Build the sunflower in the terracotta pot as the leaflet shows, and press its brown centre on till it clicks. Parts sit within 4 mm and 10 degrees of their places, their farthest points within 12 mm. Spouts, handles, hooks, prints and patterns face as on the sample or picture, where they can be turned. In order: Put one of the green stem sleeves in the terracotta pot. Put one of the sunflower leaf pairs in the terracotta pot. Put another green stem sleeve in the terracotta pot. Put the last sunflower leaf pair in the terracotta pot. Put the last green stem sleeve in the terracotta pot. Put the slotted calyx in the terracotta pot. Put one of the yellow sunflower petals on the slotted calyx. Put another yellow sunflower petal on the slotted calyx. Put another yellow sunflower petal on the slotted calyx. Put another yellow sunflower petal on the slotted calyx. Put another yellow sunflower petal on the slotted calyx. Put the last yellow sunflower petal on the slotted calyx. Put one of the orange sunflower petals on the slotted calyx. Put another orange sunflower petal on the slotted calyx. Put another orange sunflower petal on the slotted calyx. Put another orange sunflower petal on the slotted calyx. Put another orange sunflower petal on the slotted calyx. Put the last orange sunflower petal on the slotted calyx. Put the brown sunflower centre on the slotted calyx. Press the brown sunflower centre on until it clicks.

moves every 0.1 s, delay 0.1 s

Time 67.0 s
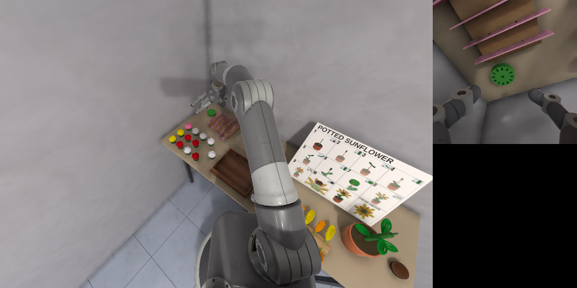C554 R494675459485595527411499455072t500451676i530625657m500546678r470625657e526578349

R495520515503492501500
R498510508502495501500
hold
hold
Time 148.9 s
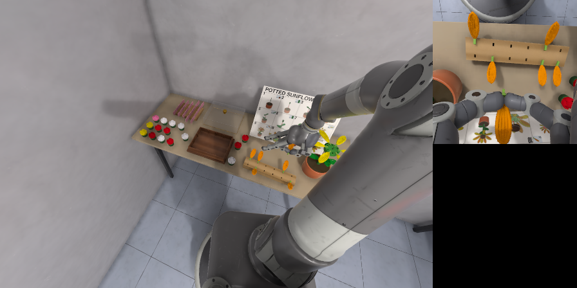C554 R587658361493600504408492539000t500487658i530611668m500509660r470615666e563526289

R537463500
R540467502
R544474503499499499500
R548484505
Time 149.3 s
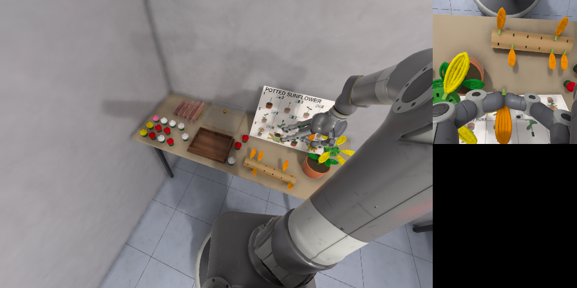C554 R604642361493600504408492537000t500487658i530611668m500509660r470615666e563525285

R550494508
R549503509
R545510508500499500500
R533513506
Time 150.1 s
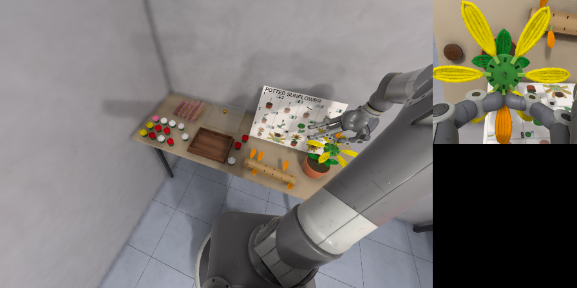C554 R633645366493600503407492536000t500487658i530611668m500509660r470615666e581534295

hold
R500500500500500499500
hold
R499501499501500499500
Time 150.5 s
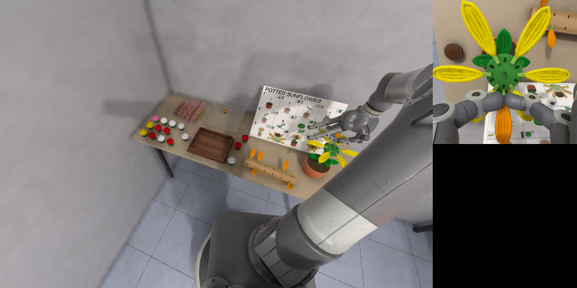C554 R633645366494600503407493536000t500487658i530611668m500509660r470615666e581534295

R499503499502501499500
R499504499502502499500
R499504500
R500505500
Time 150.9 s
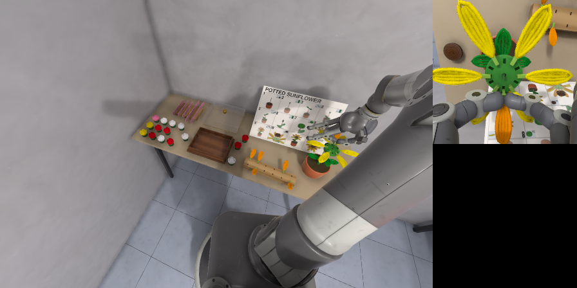C554 R632646366495600505407494537000t500487658i530611668m500509660r470615666e580533294

R500506500
R500505499
hold
hold
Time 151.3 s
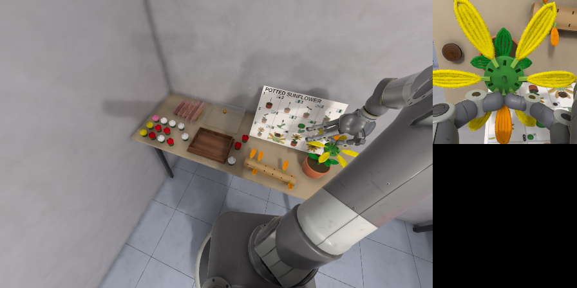C554 R632648365495600505407494537000t500487658i530611668m500509660r470615666e580533294

hold
R500503501
R500505500
hold
hold
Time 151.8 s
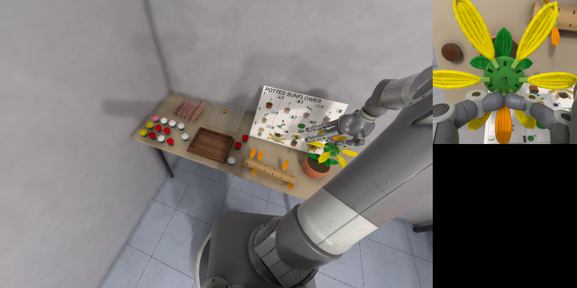C554 R632649366495600505407494537000t500487658i530611668m500509660r470615666e581534294

hold
hold
hold
Ri500504497m500498499r500501499
Rt500501500i500501499m500499500
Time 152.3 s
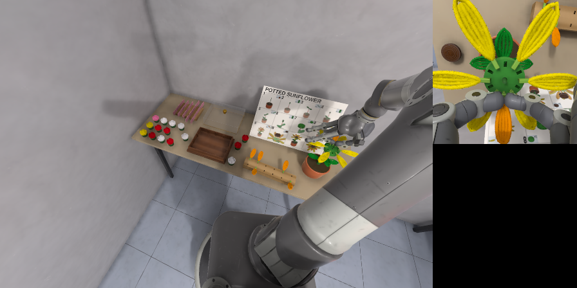C554 R632650365495600505407494537000t500487658i530611668m500509660r470615666e581534294

Rt500499500i500501500m500501500r500501500
Rt500497500m500503500
Rt500496500m500504500
Ri500508494m500505500r500506495
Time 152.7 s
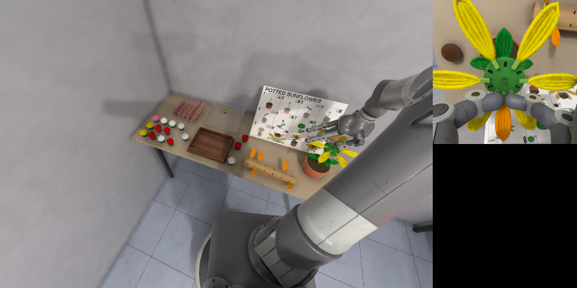C554 R632650365495600505407494537001t500486658i530610669m500510660r470613666e581534294

Ri500511492r500508494
Ri500511492r500508494
R500498500i500507494r500505495
R499489500i500504496r500503497
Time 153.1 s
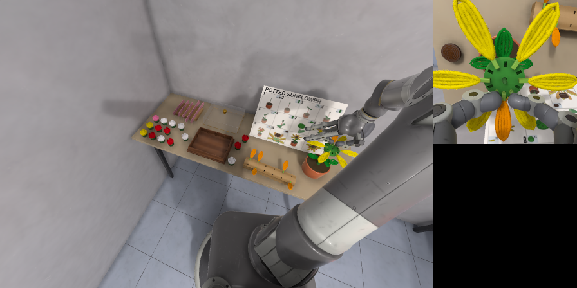C554 R632650365495600505407494537008t500483658i530620661m500515660r470623659e581534294

R495481500i500503497r500503497
R481481497r500503497
R466487494500500501500r500503497
R455494493500501502500
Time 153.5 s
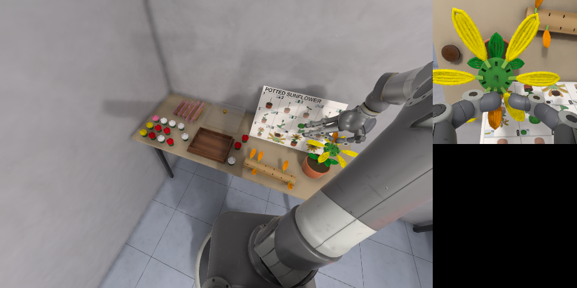C554 R627643365495600506407493537009t500483658i530624657m500515660r470620661e576531292

R451501493r500503497
R451509494499501502500
R453515496500502502500r500503497
R457522499500501502500r500503497
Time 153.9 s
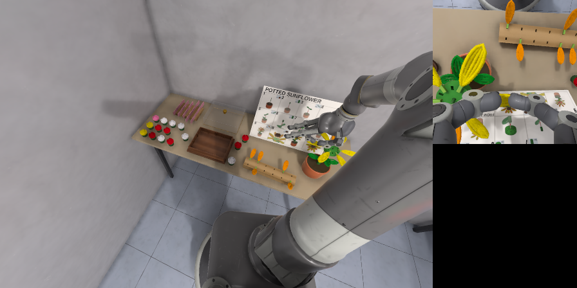C554 R606645362493600506408491539009t500483658i530624657m500515660r470618663e566526286

R459528500500501502500r500503497
R462533503500501502500r500503497
R463534505r500504496
R462533505500501501500
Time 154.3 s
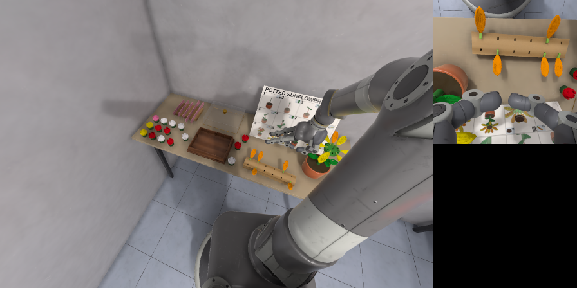C554 R590656362491599506409490541009t500483658i530624657m500515660r470616664e563526288

R461530505500501501500r500506495
R459528506
R458526506501500502500
R460526505r500505496
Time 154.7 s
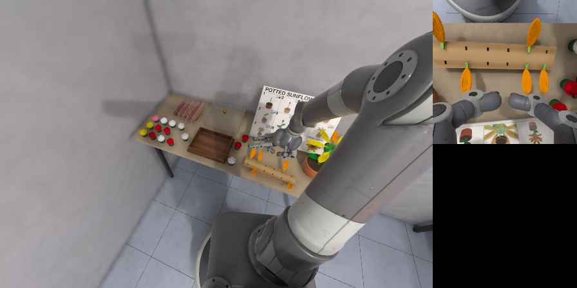C554 R570671365490599505410489542009t500483658i530624657m500515660r470617663e563528295

R465525504r500505496
R475522502500500501500r500505496
R486517501r500504496
R495509501r500503497
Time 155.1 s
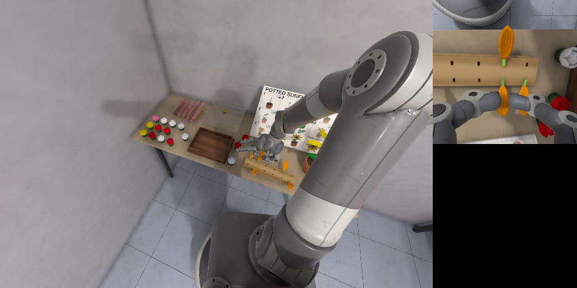C554 R557681366489599505410488542009t500483658i530624657m500515660r470622659e563532304

hold
hold
hold
R501508500500501500500
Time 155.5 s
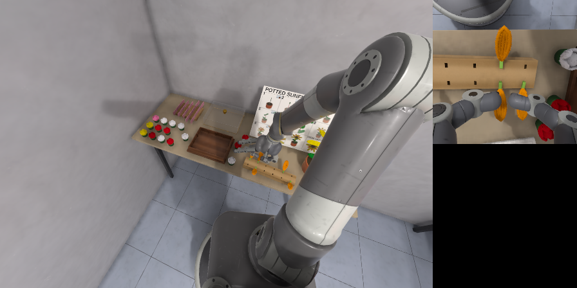C554 R556683366488599506410487542009t500483658i530624657m500515660r470624657e563533306

R501516499
R501519499
R501517500
R500513500
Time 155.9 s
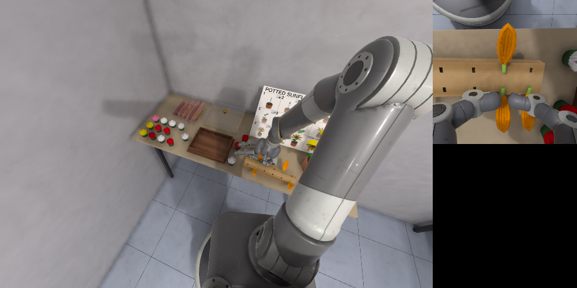C554 R556689366488599505411487543009t500483658i530624657m500515660r470625657e564536310

R500509500
R500504500
R500501500
hold
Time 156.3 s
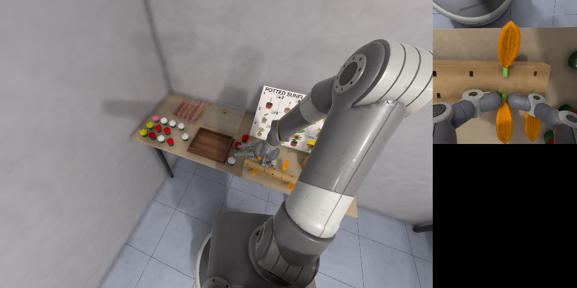C554 R556693366488599506410487543009t500483658i530624657m500515660r470625657e566538314

hold
Rt500505500m500495500
R500501500
R500502500t500505500m500495500
Rt500504500m500495500
R500501500t500499500m500499500
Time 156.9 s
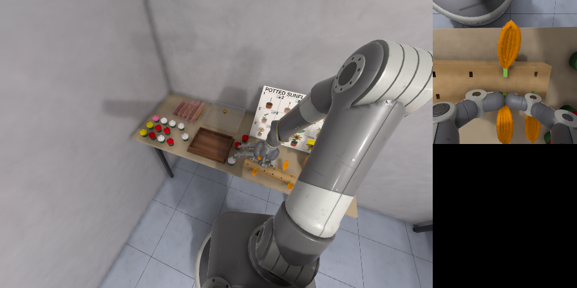C554 R556693366488599506410487543000t500487658i530624657m500510660r470625657e566538314

R500502500t500500499i500497502m500497498r500497502
Ri500494505r500493506
R500500500t500502499i500494505m500497498r500493506
R500493500i500495504r500494505
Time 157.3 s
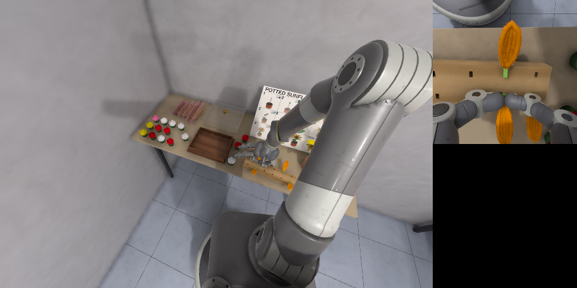C554 R556693366488599506410487543000t500487658i530620660m500510660r470620660e566538314

R501484500i500494504m500497499r500493505
R507476499500502500500i500494504r500494504
R514472498500504500500
R525469496500508500500
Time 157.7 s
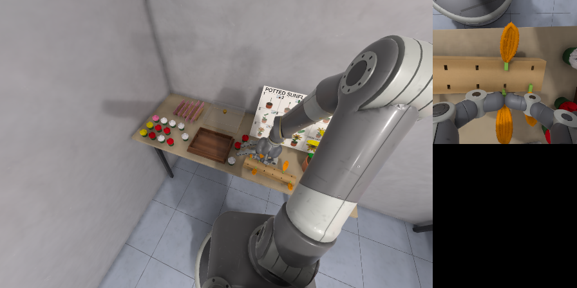C554 R558686366489599506411487544000t500487658i530614665m500509660r470613666e565535309

R533467495500512499500i500498502r500498501
R536465494499514499500
R534463494499515499500
R533461495499516499500
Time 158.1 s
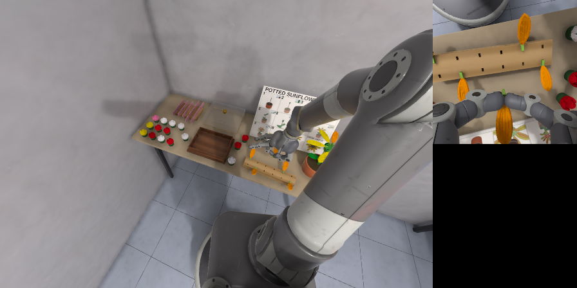C554 R573670364491599508421488560000t500487658i530612667m500509660r470610667e563529296

R533461495498516499500
R534462496498516499500
R535465496499517499500
R539468496499517499500
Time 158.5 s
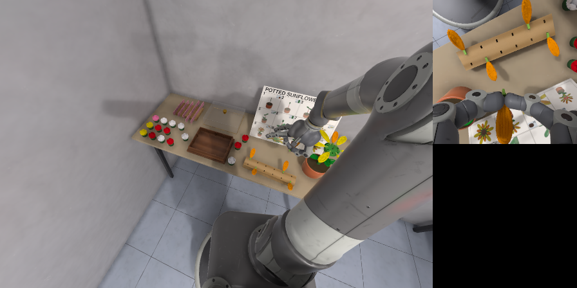C554 R587653361494599509438490578000t500487658i530611667m500509660r470610668e558524286

R542471497498516499500
R546478498498516499500
R548485499498515499500
R550492500499514499500
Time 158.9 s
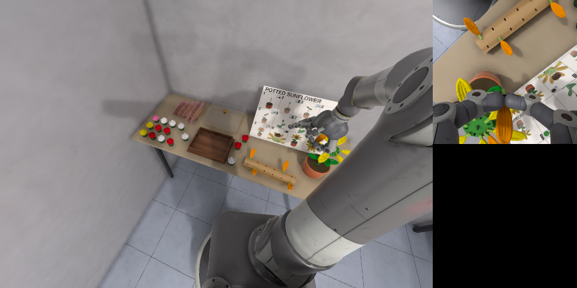C554 R607642360498600508460492591000t500487658i530611667m500509660r470610667e559524283

R551497501499513499500
R548503501499512499500
R545507501499511499500
R533511501500508499500
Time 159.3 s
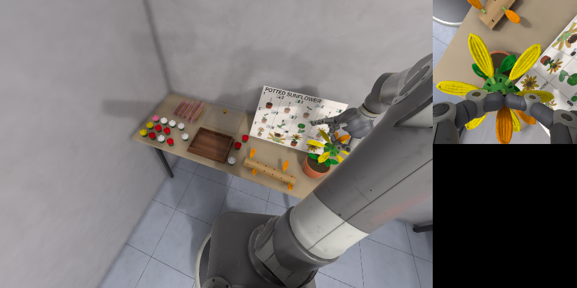C554 R628641361499600506478494597000t500487658i530611667m500509660r470610667e568528290

R521511500500505499500
R509507500
R503502500
R500500500
